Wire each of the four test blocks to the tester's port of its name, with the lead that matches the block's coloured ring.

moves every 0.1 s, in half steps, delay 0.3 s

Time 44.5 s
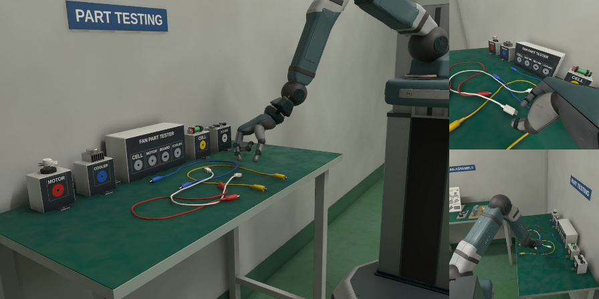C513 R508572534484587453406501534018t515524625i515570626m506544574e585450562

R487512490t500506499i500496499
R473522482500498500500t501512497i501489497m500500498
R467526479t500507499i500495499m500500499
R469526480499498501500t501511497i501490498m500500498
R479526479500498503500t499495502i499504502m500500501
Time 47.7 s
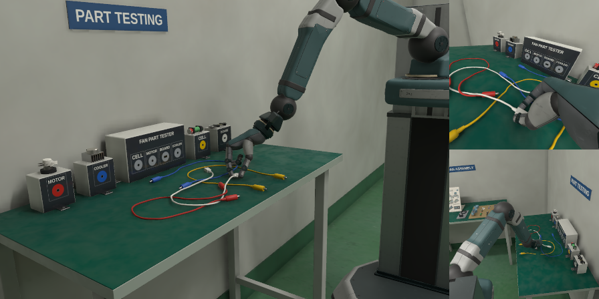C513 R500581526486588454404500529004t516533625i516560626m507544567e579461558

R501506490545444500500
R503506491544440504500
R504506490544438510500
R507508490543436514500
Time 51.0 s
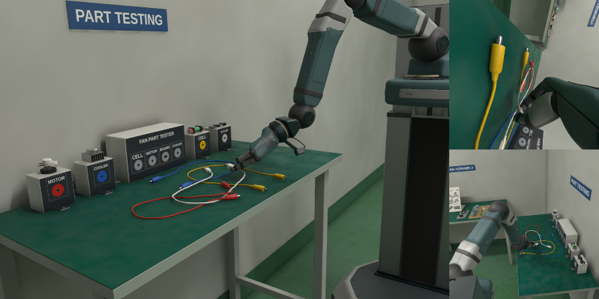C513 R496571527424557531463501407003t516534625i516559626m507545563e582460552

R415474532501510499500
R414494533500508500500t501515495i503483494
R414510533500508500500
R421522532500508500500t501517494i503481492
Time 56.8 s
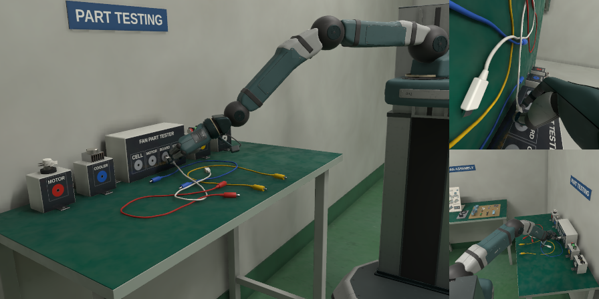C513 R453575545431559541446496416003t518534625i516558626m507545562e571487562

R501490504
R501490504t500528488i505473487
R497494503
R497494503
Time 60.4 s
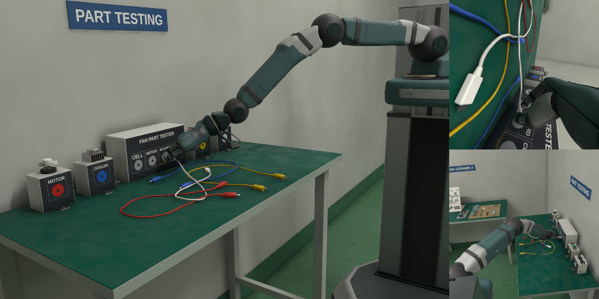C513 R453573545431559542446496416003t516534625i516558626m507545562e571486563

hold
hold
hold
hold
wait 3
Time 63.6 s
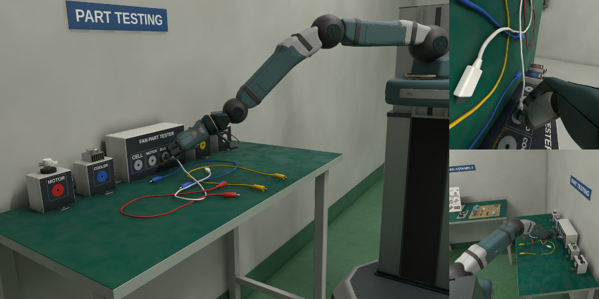C513 R452573548431559542445496417000t518538623i516561626m507545562e571486564

R490504510496502527500
R490502513499502516500t503540477i510454471
R489498514501502496500
R486496514503502477500
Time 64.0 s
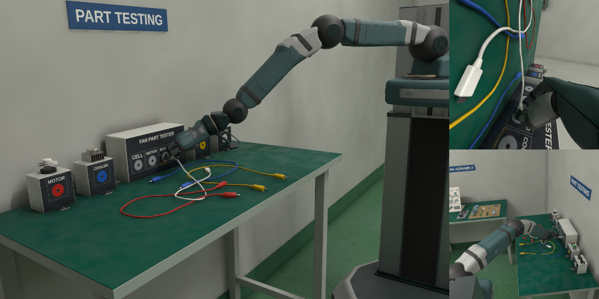C513 R452573548428555542445491417000t518538623i516561627m507545562e570488564

R486494514504502467500
R486496514504502473500
R486498511503502486500
R492502511500502506500
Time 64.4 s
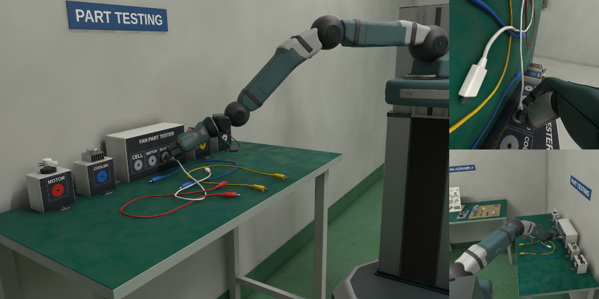C513 R452573548432560543444497417000t519538623i516562627m507545562e570486564

R494504511497502523500
R493504513497502520500
hold
hold
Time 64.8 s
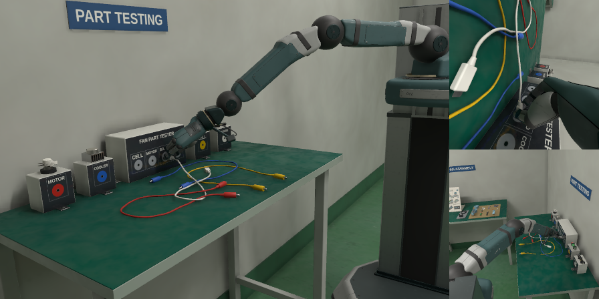C513 R451572548435563543444500417000t520539623i516562627m507545562e570486564

hold
hold
R493500507
R496500504499500501500
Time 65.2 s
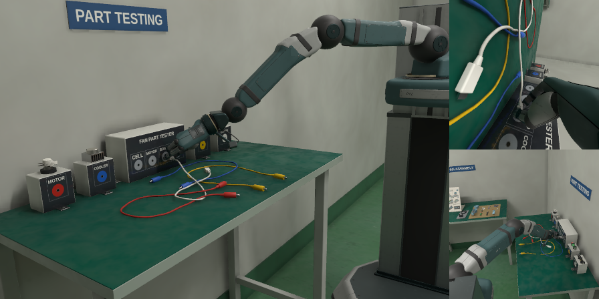C513 R451573548432559543445496417000t520539623i516562627m507545562e570487564

R497500503
R499500501
R499500501
R499500501
R501500499500500500500
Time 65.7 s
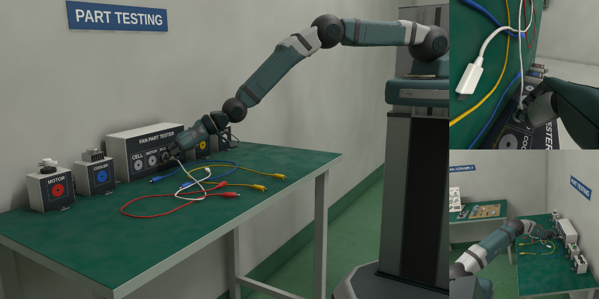C513 R452573548431559543445496417000t519539623i515562627m507545562e571486564

hold
R501500499
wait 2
Rt501521491i505473489
Rt501500500i500499500
R500500500t500498500i500502500
Rt500497500i500504500
Rt499491500i500508499m500500502
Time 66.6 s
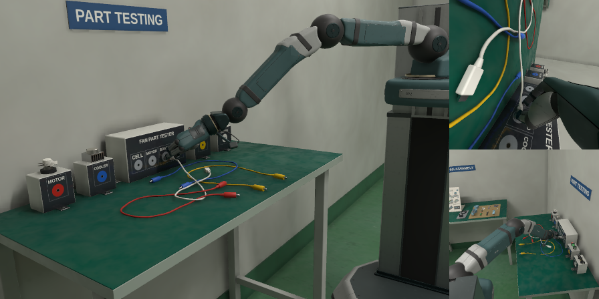C513 R452573548431559542445496417002t518537624i515562627m507545562e571486564

Rt498490500i500507499m500497504
Rt498492500i500503499m500500506
Rt498497500i500499499m499500506
Rm499500506
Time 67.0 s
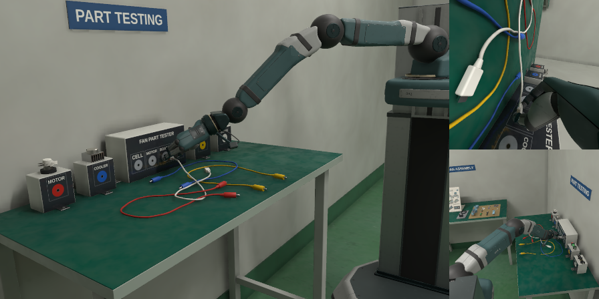C513 R452573548431559542445496417013t517529624i515569626m507544564e571486563

Ri500498500m500499505
Rm500499504
R499500501m500500502
Rm500501502
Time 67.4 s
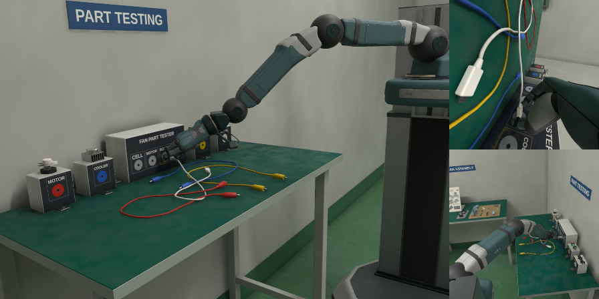C513 R452573548431559542445496417015t515526624i515568625m506543571e571486564

R501498501
R507482499
R514462494
R524446487500498500500
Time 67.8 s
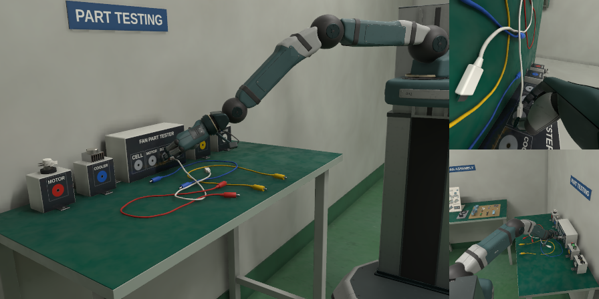C513 R452572548432559543445496417015t515526624i515568626m506544574e571486564

R531442483500496500500
R528452483
R521466487500498500500
R511484494
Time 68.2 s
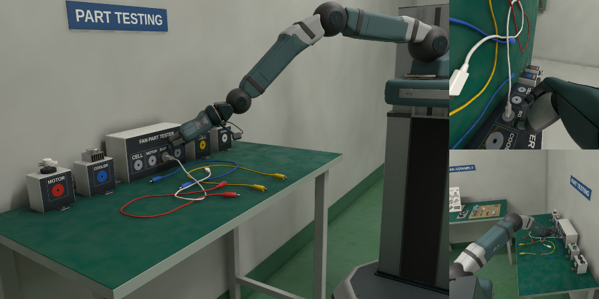C513 R457562545431559541446495416015t515526624i515568626m506544574e573474563

hold
R500500500
hold
R497508500t500499500i500499500
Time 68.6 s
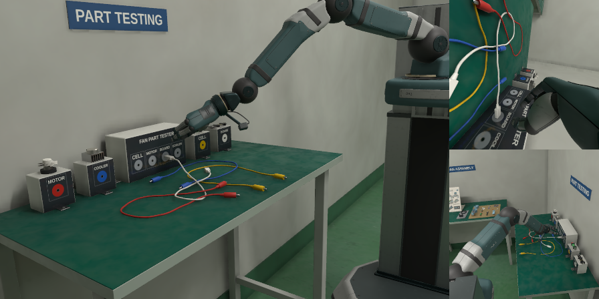C513 R460558544430559540447495415015t515526624i515568626m506544574e575468562

R479546507t500507499i501492498m500500499
R463584514500502500500t500502501i500498500m500499500
R466578514500502500500t501510498i501490497m500500499
R480548509500502500500t500498501i499502501m500500501
R493524504i499503500
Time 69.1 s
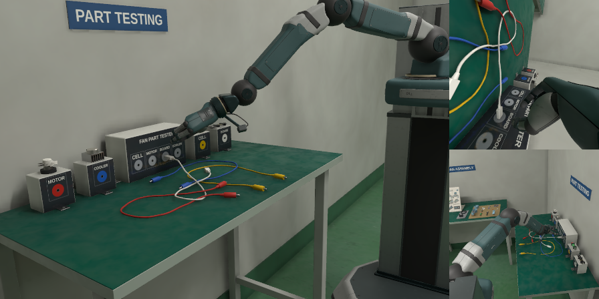C513 R455567545431559541446496416009t515529624i516563625m507544574e572479563

R499518501i499506502
R499510499i500503500
Ri500501500
R500500500
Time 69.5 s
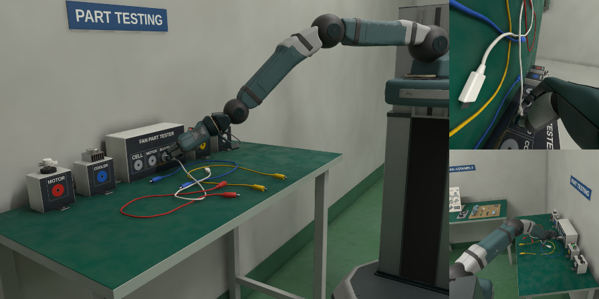C513 R453574546431559542445496416010t515529624i515564625m507544574e571487563

hold
hold
hold
Rt500506499i500496500
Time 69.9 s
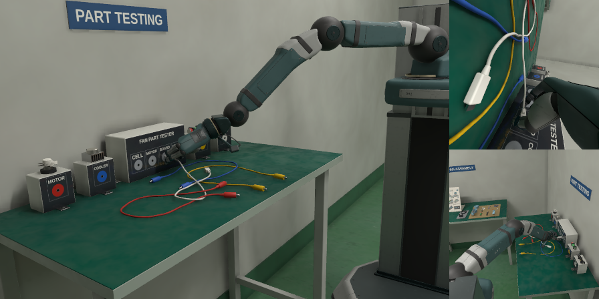C513 R453576546431559542445496416012t515528625i515566625m507544575e570488563

hold
Rt500506500i500496500
Rt500504500i501496500
Rt500503500i501496500
Rt499500500i501496500
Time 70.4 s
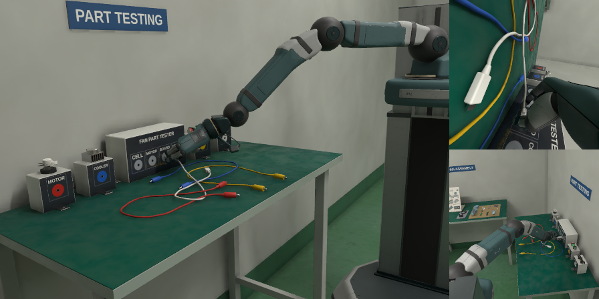C513 R452576546431559542445496416006t515532624i515563625m507544575e570488563

Rt500499500i500496500
Rt500506498i500496498m500500499
Rt501515495i501489495m500500497
Rt501517494i502488495
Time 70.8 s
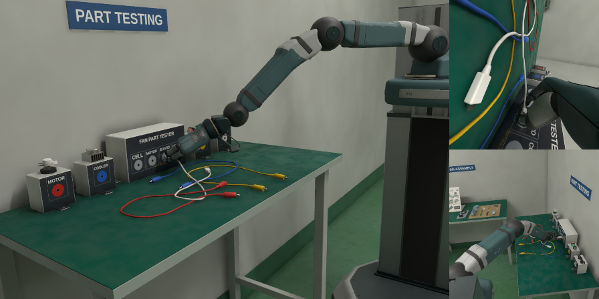C513 R453576546431559542445496416003t515534625i516559626m507544575e570488563

Rt501512496m500500497
Rm500500497
Rm500500497
Rt499492502i499503503m500500503
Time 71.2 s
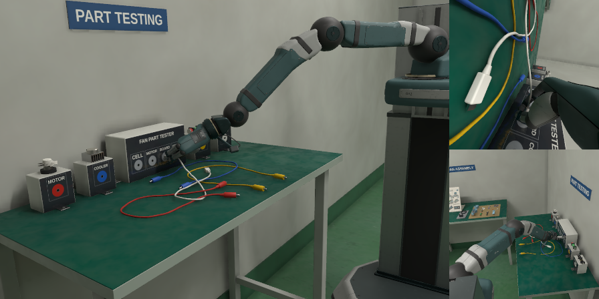C513 R452576546431559542445496416000t516542622i517553623m507544572e570488563

hold
Rt499493502i500501502
Rt500499501
Rt500501500i500500499
Rt500498500i499505500
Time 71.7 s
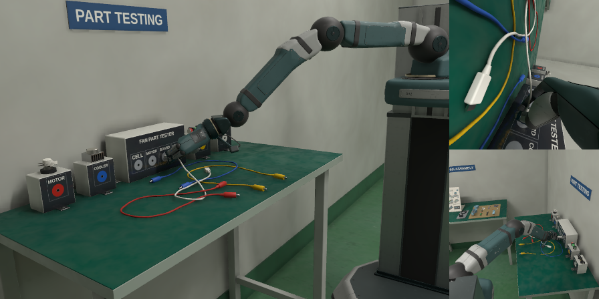C513 R452575546431559542445496416000t515536624i516555626m507544573e570488563

Rt500493500i499510500
Rt500492500i499511500
hold
hold
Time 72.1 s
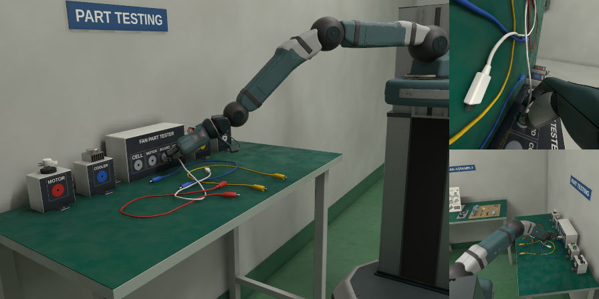C513 R452575546431559542445496416001t515534624i516557625m507544574e570488563

hold
hold
hold
hold
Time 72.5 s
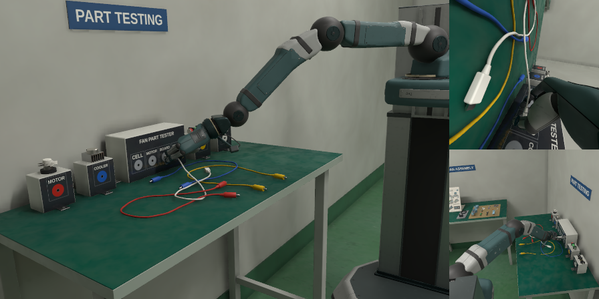C513 R452576546431559542445496416013t515527624i515566625m507544574e570488563

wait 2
R504498499
R511494494
R515490490500498500500
R515490490
R511492491
hold
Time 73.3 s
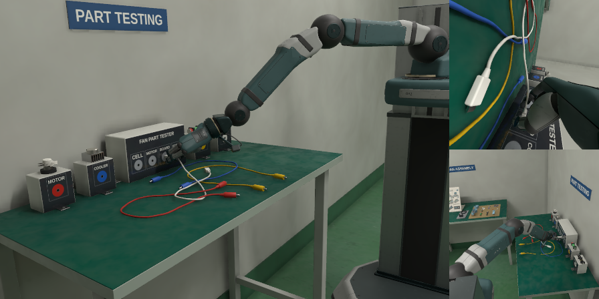C513 R455574545431559541446496416013t515527624i515566625m507544574e571485562

R501498499500500500500
R500500500
hold
hold
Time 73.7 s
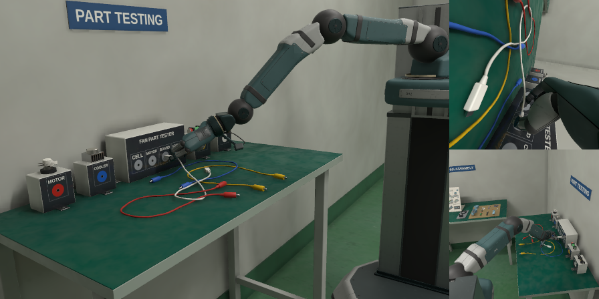C513 R456573544431559541446496416013t515527624i515566625m507544574e571483562

Rt500505500i500496500
R500498500
Ri500496500
Rt500504500i500496500
Ri500496500
Rt500503500i501496500
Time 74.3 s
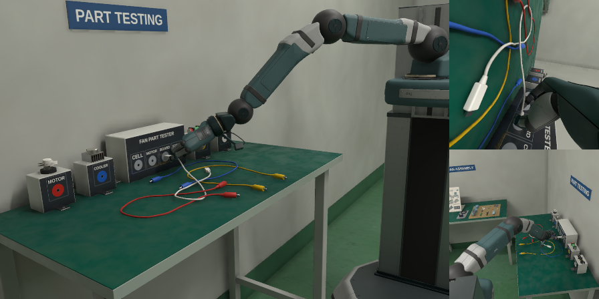C513 R456573544431559541446496416007t515532624i515563625m507544574e571483562

Rt500504500i501495500
hold
Rt499504500i500495500
Rt499504500i500495500
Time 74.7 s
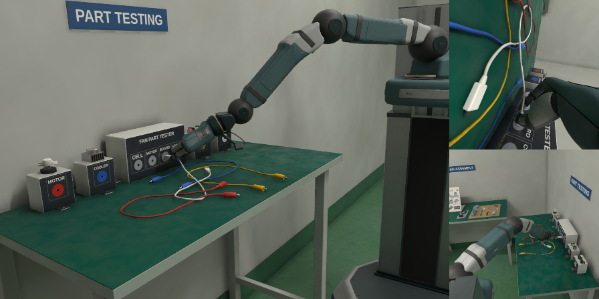C513 R456573544431559541446496416000t516536624i516557626m507544574e571483562

Rt500504500i500501500
Rt500504499i501495499
Rt501517494i503481493m500499498
Rt503528487i506470485m500500497
